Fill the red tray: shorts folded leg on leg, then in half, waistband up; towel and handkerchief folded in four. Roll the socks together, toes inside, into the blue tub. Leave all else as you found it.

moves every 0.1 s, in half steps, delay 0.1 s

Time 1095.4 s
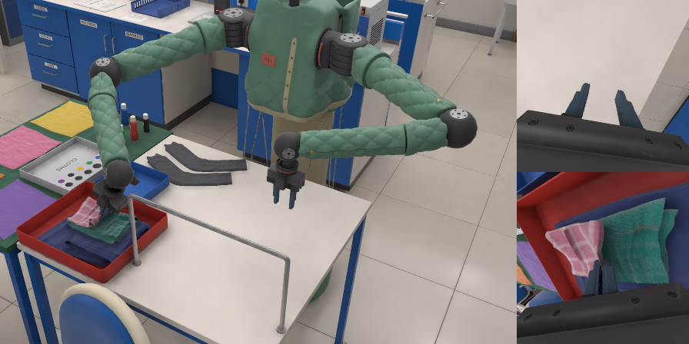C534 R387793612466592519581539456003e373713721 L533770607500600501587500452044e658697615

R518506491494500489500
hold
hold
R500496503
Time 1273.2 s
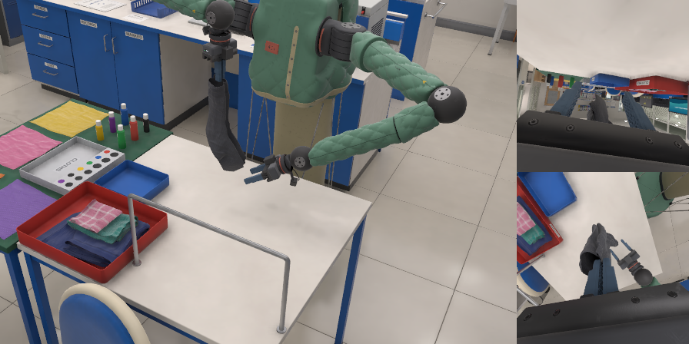C534 R479695672500600501568499573003e387632758 L504785666415550518474491404069e658692645

R517504500
R517504500
R516506498
R516506498
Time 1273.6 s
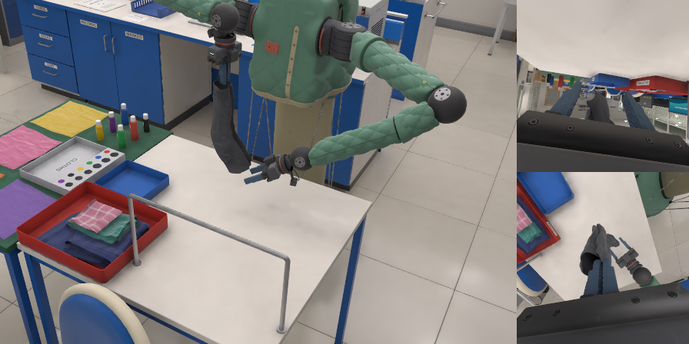C534 R483697671500600501568499573003e389632755 L504785666415550518474491404069e658693645

R514506499
R516504501e513502480
R513502500
R510500500
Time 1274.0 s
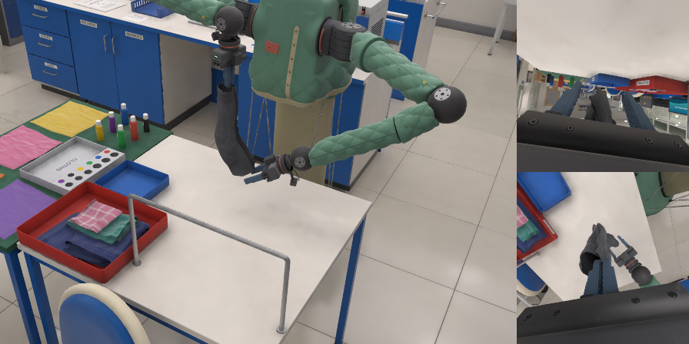C534 R486698670500600501568499573003e391631752 L504785666415550518474491404069e658693645

R507500502
hold
hold
hold
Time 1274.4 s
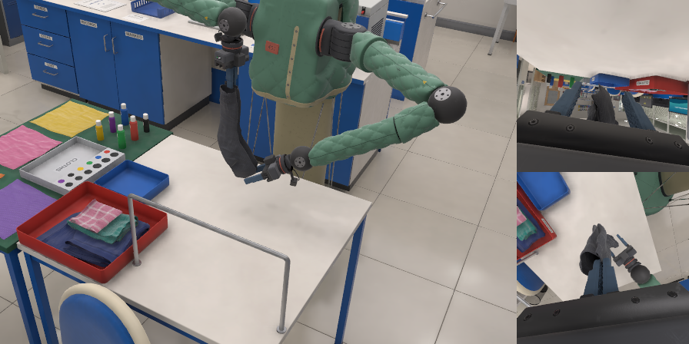C534 R488699670500600501568499573003e392632752 L504785666415550518474491404069e658693645

hold
R500498503
hold
R498498501
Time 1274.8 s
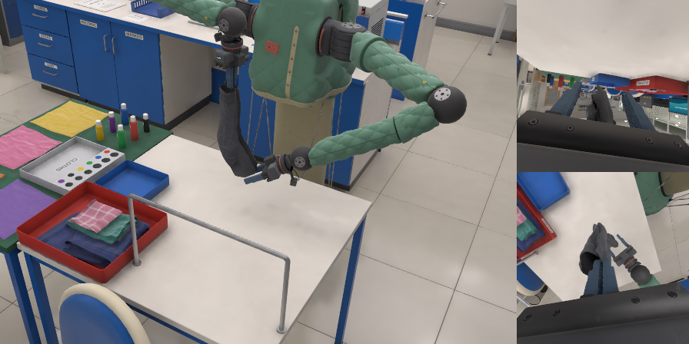C534 R488699670500600501568499573003e392632752 L504785666415550518474491404069e658693645

hold
hold
hold
hold
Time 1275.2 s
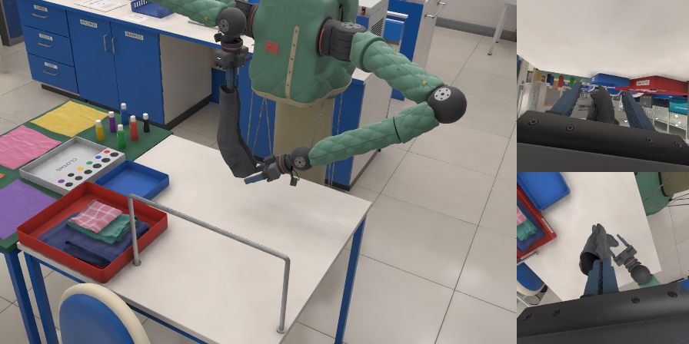C534 R487699670500600501568499573003e392632752 L504785666415550518474491404069e658693645

hold
hold
hold
hold
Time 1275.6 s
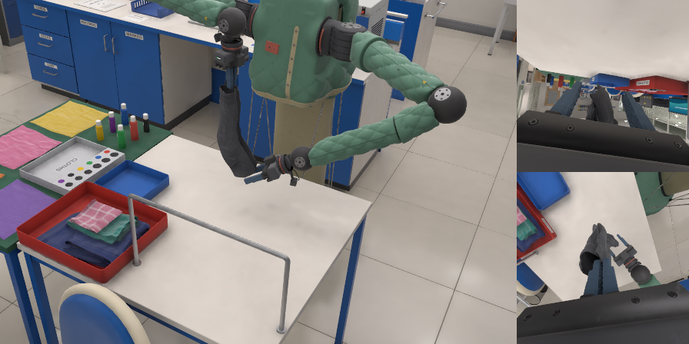C534 R487699670500600501568499573003e392632752 L504785666415550518474491404069e658693645

hold
hold
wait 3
R502498503
R504500502 L499498506500500500494
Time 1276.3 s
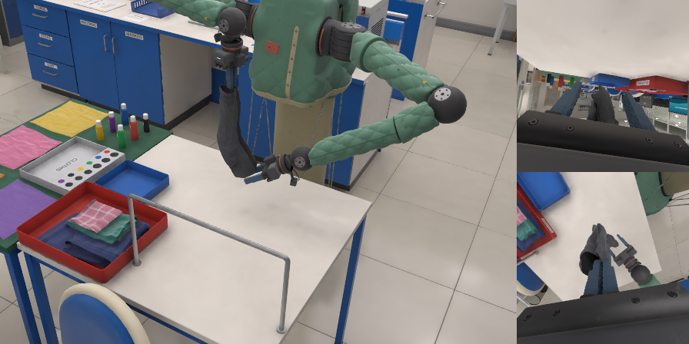C534 R488699670500600501568499573003e392632751 L504785666415550518474491404069e658693645

R507500500
R510502500 L500498503500500500487
R513504500
R513504498 L500498503500500500496
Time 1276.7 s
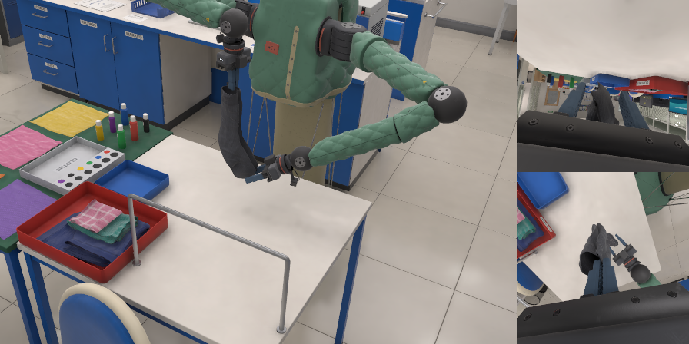C534 R490700669500600501568499573003e393632749 L504785666415550518474491404052e658692645

R512504499
R510502500
R506502501
R504500502
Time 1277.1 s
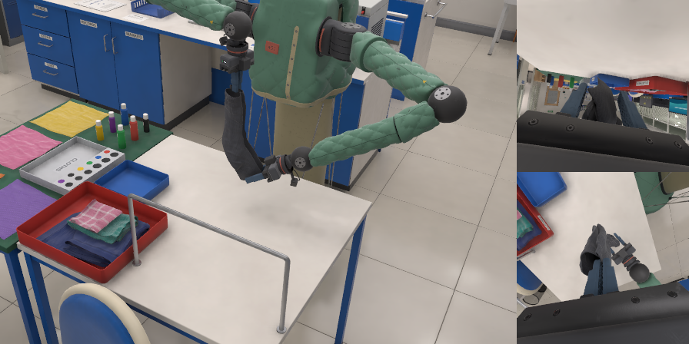C534 R492701668500600501568499573003e394632747 L504785666415550518474491404052e658692645

R502498503
L498498504500500500497
hold
hold
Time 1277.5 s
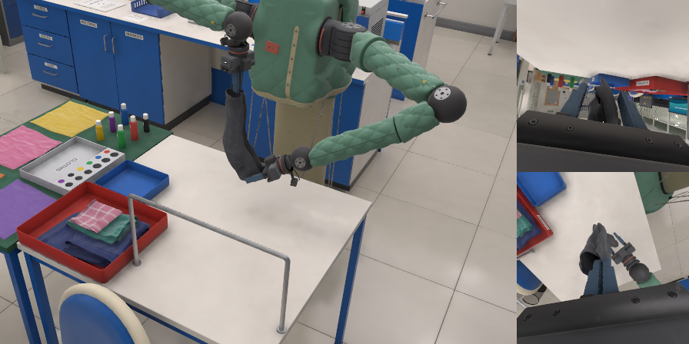C534 R493701668500600501568499573003e395632747 L504785666415550518474491404049e658692645

hold
hold
hold
L499498506500500500491
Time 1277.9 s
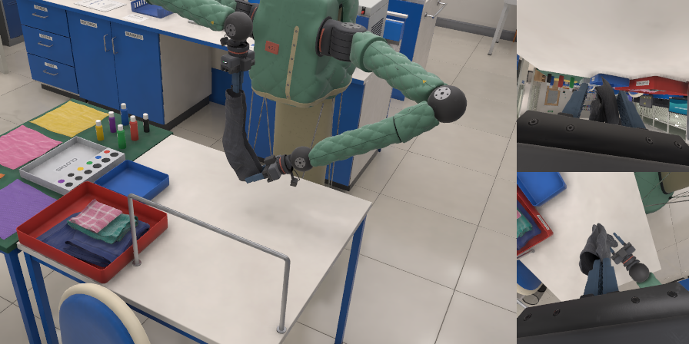C534 R493701668500600501568499573003e395632747 L504785666415550518474491404049e658692645

hold
hold
hold
L498498504498500501490
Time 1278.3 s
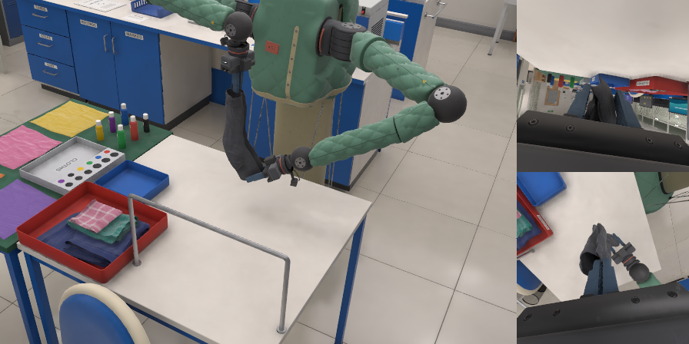C534 R493701668500600501568499573003e395632747 L504785666415550518474491404040e658692645

hold
hold
L498496504
L498496504500500500490
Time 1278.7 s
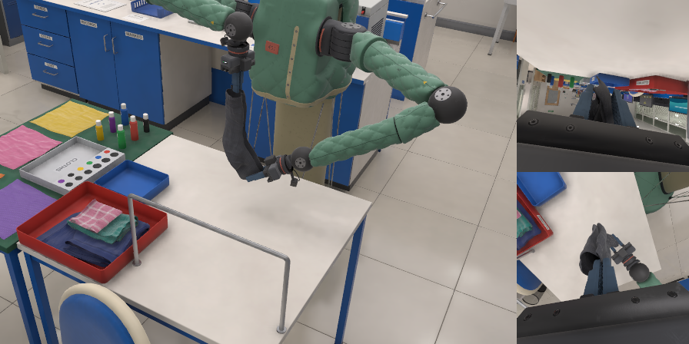C534 R493701668500600501568499573003e395632747 L504785666415550518474491404021e658693645

hold
hold
hold
L498498504500500500490
hold
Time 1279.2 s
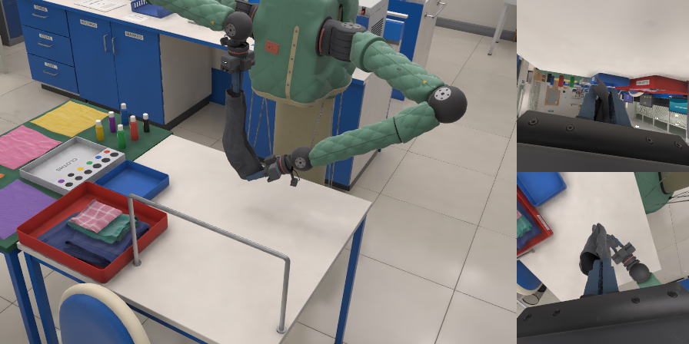C534 R492701668500600501568499573003e395632747 L504785666415550518474491404011e658692645

hold
hold
hold
hold
